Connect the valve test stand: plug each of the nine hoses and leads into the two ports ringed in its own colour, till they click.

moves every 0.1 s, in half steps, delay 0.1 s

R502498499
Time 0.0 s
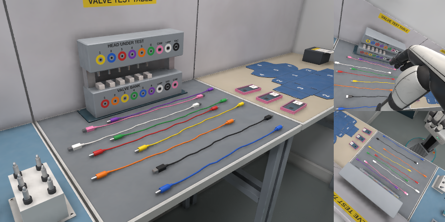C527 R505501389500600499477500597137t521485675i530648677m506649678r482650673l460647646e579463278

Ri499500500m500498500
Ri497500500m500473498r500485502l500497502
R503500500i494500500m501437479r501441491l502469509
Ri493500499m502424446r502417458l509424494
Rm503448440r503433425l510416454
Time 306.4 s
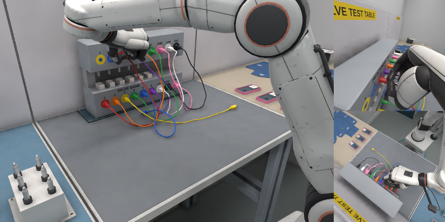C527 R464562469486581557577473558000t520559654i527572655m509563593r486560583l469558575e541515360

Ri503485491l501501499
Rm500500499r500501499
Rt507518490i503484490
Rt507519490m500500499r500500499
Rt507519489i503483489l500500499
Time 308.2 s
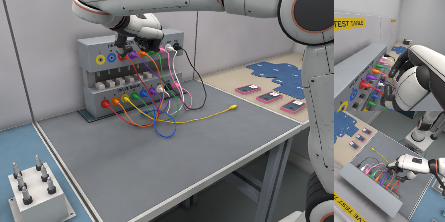C527 R475552456485582556577474558010t524545655i525589657m509562605r486557594l470555584e553508352

R567590468481504518500
R565602475483502517500
R563610479485504513500
R563610479488504510500
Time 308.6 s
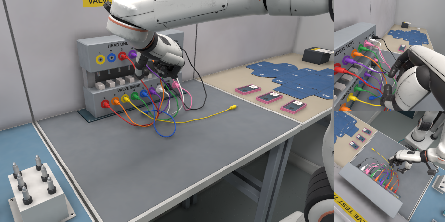C527 R489572449475585546581492559010t524545655i525589657m509562605r486557594l470555585e567504345

R560608482492504506500
R555600485494504502500
R540580493496502501500
R523556499496502501500
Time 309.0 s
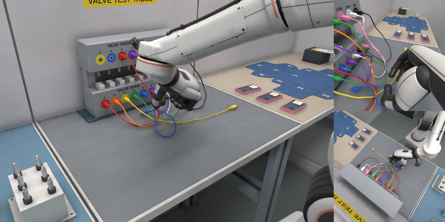C527 R501595446472586542582499557010t524545655i525589657m509562605r486557594l470555585e573504342

R508542504
R499540506
R497532505
R498522504t500503500i500497500
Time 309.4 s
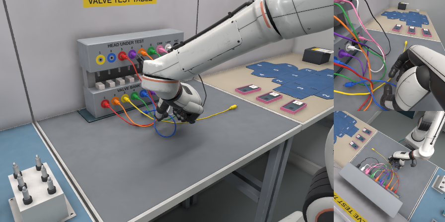C527 R502605447472587541583500556010t524545655i525589657m509562605r486557594l470555585e570504345

R498512501t500505500i500495500
R500506500i501495500
Rt500503500i501494500
Rt500503500i501494500
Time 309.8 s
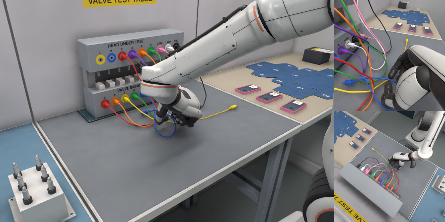C527 R501608447472587541583500556003t524549655i526584657m509562605r486557594l470555585e568504346

Ri500494500
Rt500503500i500494500
R503492497t500504500i500495500
R505486496t500504500
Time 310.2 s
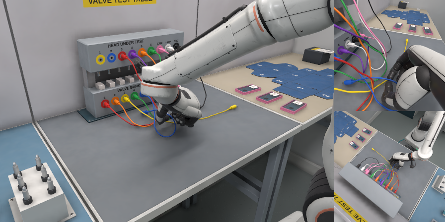C527 R501608447472587541583500556000t524553655i526577658m509562605r486557594l470555585e568504346

R506478495t500505499i501494498
R509470495t500505499
R511464494t500501499i500498499
R511466491t500504498i501495497m500500499r500500499l500500499
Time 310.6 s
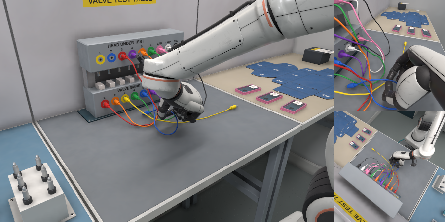C527 R502603446472587541583500556000t524555655i526575658m509562605r486557594l470555585e571504344

R508478494t501507496i502492495m500500496r500500496l500500496
Rt501510495i502490494m500499495l501501496
Rm500500495r500500496l501501496
Rm500500495r500500496l501501496
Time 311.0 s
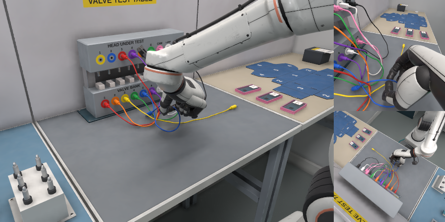C527 R504599445472587541583500556000t525555654i527575657m509561601r486557590l470556581e574504342

Rm500500496r500500496
Rm500500496r500501496l500501497
Rm500500496r500501496l500501497
R500500500m500500496r499501496l500501497
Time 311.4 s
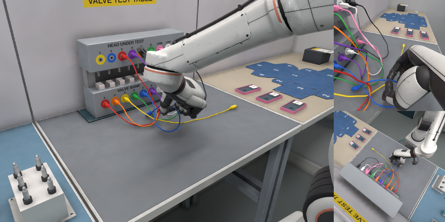C527 R504599445472587541583500556000t525556654i526575657m509562595r486557585l470557576e574504342

Rm500500496r499501497l500501497
Rm500501497r499502498
Rm500502498r500502498l500501498
Rm500502498
R503490500r500502499
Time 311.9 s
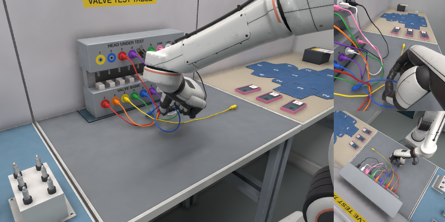C527 R503599445472587541583500556000t525556654i526575657m509563590r486559581l469559573e574504342

R504476499500502500500
R507466496500504500500
R507462496
R509462495500504500500
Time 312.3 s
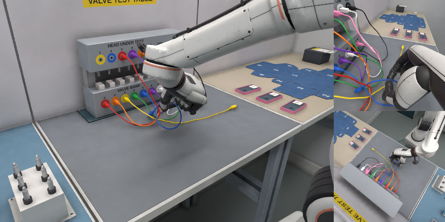C527 R504595445473587542584500555000t525556654i526575657m509564589r486561580l469559572e575503341

R512460493500508500500
R518464488500510500500
R523472481500512500500
R529482476500516500500
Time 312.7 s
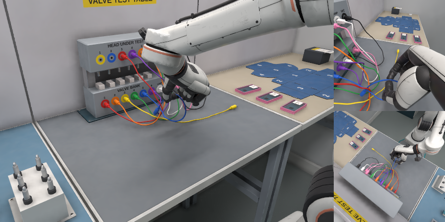C527 R507587443475587543586500551000t525556654i526575657m509564589r486561580l469559572e578503339

R533490470500518500500
R534496469500520500500
R536498468500520500500
R536500468500520500500
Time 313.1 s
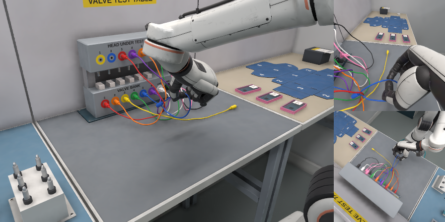C527 R514584437480587546592500539000t525556654i526575657m509564589r486561580l469559572e582503337

R533502470499518498500
R522502479499512498500
R511500491
hold
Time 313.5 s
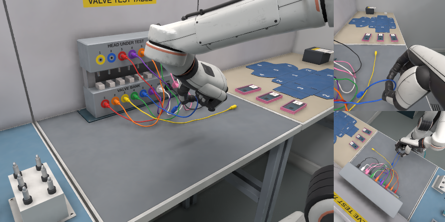C527 R520584431486586548596500527000t525556654i526575657m509564589r486561580l469559572e584503335

R503500500499502498500
hold
R500500500
hold
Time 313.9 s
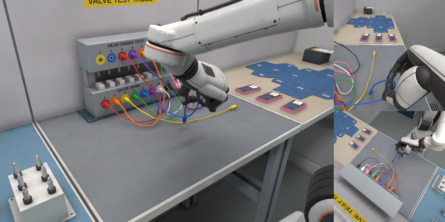C527 R521584430487587548597500526000t525556654i526575657m509564589r486561580l469559572e584503335

hold
hold
hold
hold
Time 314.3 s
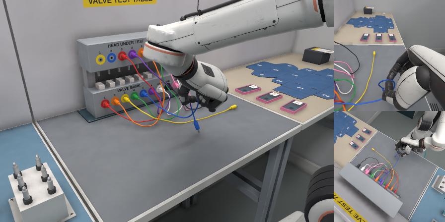C527 R521584430487587548597500526000t525556654i526575657m509564589r486561580l469559572e584503335

hold
hold
hold
R503498500501500502500
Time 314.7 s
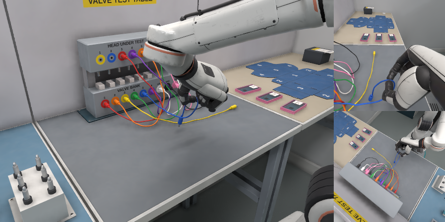C527 R521584430487587548597500526000t525556654i526575657m509564589r486561580l469559572e584503336

hold
hold
hold
hold
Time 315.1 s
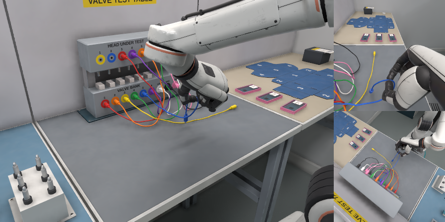C527 R521584430487586548597500526000t525556654i526575657m509564589r486561580l469559572e584503335

hold
hold
hold
hold
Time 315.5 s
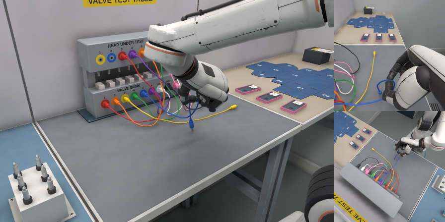C527 R521584430487586548597500526000t525556654i526575657m509564589r486561580l469559572e584503335

hold
hold
hold
hold
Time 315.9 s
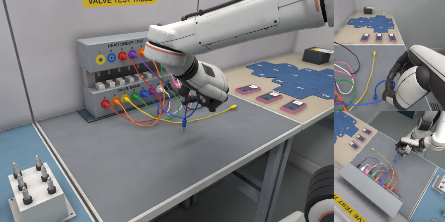C527 R521584430487587548597500526000t525556654i526575657m509564589r486561580l469559572e584503335

hold
hold
hold
hold
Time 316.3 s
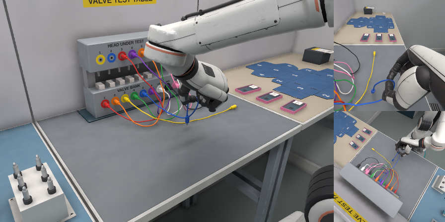C527 R521584430487587548597500526000t525556654i526575657m509564589r486561580l469559572e584503335

hold
hold
hold
hold
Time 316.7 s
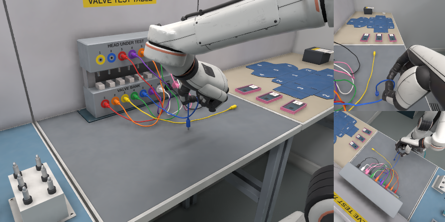C527 R521584430487587548597500526000t525556654i526575657m509564589r486561580l469559572e584503335

hold
hold
hold
hold
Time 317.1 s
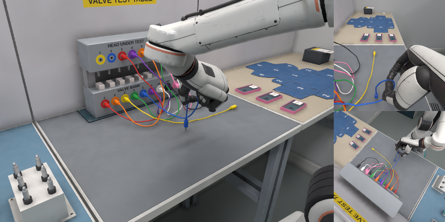C527 R521584430487587548597500526000t525556654i526575657m509564589r486561580l469559572e584503335

hold
hold
hold
hold
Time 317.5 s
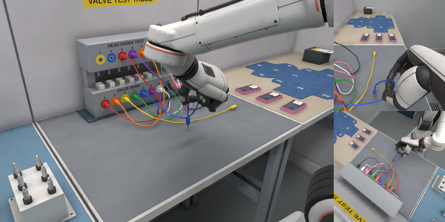C527 R521584430487587548597500526000t525556654i526575657m509564589r486561580l469559572e584503335

hold
hold
hold
hold
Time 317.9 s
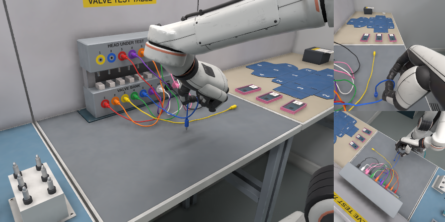C527 R521584430487587548597500526000t525556654i526575657m509564589r486561580l469559572e584503335

hold
hold
hold
hold
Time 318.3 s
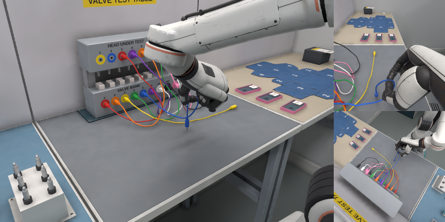C527 R521584430487587548597500526000t525556654i526575657m509564589r486561580l469559572e584503335

hold
hold
hold
hold
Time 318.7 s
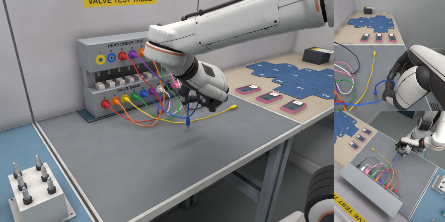C527 R521584430487587548597500526000t525556654i526575657m509564589r486561580l469559572e584503335

hold
hold
hold
hold
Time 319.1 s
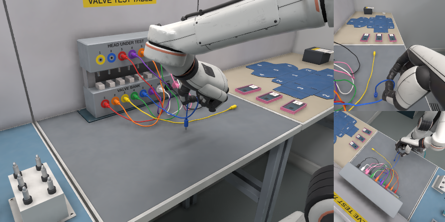C527 R521584430487587548597500526000t525556654i526575657m509564589r486561580l469559572e584503335

hold
hold
hold
hold
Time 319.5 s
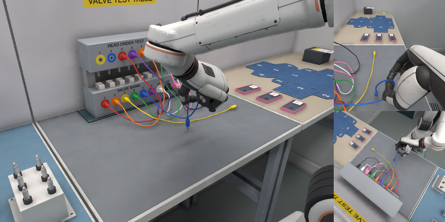C527 R521584430487587548597500526000t525556654i526575657m509564589r486561580l469559572e584503335

hold
hold
hold
hold
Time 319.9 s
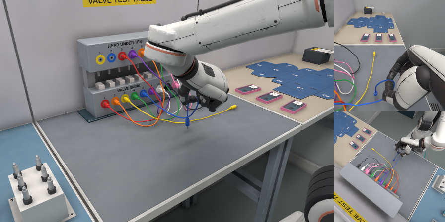C527 R521584430487587548597500526000t525556654i526575657m509564589r486561580l469559572e584503335

hold
hold
hold
hold
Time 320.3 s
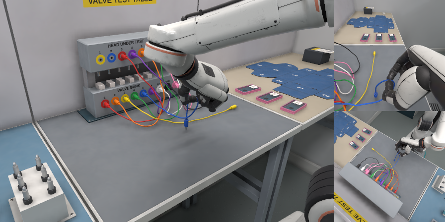C527 R521584430487587548597500526000t525556654i526575657m509564589r486561580l469559572e584503335

hold
hold
hold
hold
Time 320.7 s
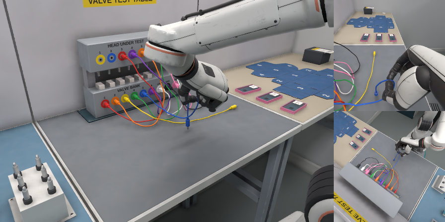C527 R521584430487587548597500526000t525556654i526574657m509564589r486561580l469559572e584503335

hold
hold
hold
hold
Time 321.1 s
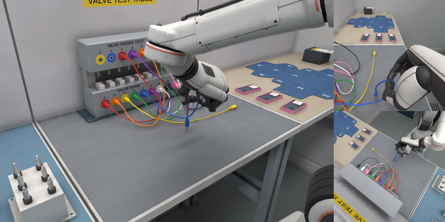C527 R521584430487587548597500526000t525556654i526574657m509564589r486561580l469559572e584503335

hold
R506502501500510500500
R510506502500522500500
R512508505500528500500
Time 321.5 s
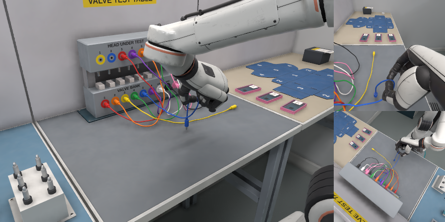C527 R521584430488587549597500523000t525556654i526574657m509564589r486561580l469559572e583503336

R515508506500532500500
R517508504500532500500
R517508504500532500500
R515508506500532500500
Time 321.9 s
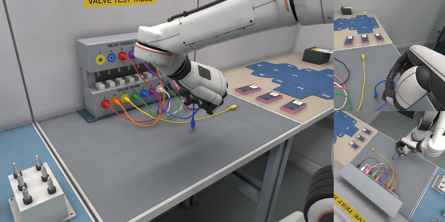C527 R525586431500586550600500500000t525556654i526574657m509564589r486561580l469559572e575503341

R514508504500532500500
R513512500500530500500
R510518497499528498500
R502526490499522498500
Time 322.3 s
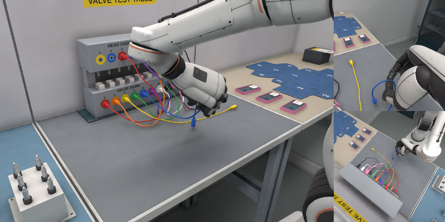C527 R528588432512586549597501476000t525556654i526574657m509564589r486561580l469559572e568505347

R493532482500514500500
R490536475
R487536472500504500500
R485534469498504501500
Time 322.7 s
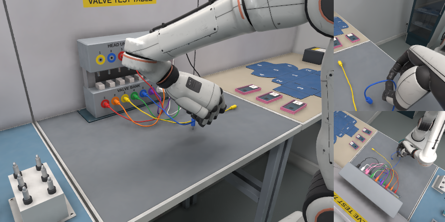C527 R527596428518586547593500464000t525556654i526574657m509564589r486561580l469559572e562506350

R485534469498504501500
R487534472
R490536475
R489536478
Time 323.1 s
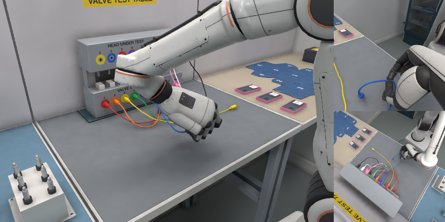C527 R524603422520586547592499462000t525556654i526574657m509564589r486561580l469559572e558507351

R492534481500500503500t501509496
R493532482t501504498i501496497m500500503r500499502l501499502
R494530484t500496499i499506499m500499506r500497509l501497508
R498518491t500490501i499513500m499498513r500498507l500498508
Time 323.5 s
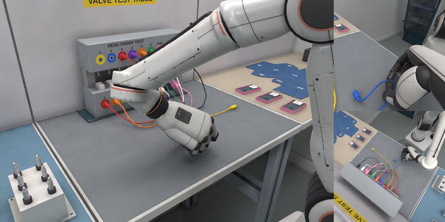C527 R522611417520586547592500461000t524556654i526575657m509564590r486561580l469559572e555508352

R503506497t500489501i498513500m499499507r500498510l501498509
R503502500i499508501r500499507l501499506
Rt500498500m500500503r500499504
R502500499m500500503r500500501
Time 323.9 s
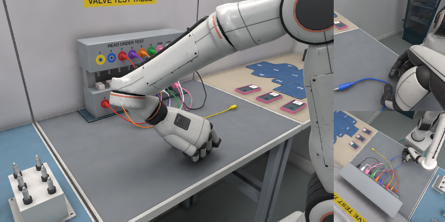C527 R521614416519586547592500462009t524545655i525588656m509562599r486557592l470555584e554508352

Rm500500503
Rm500500503
Rm500500503
hold
hold
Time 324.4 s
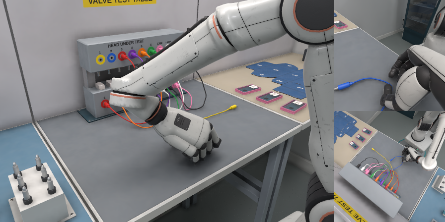C527 R521614416519586547592500462009t524545655i525589657m509562605r486557593l470555585e554508352

R501496504
R499490508
R498482510
R499474511
R500464513
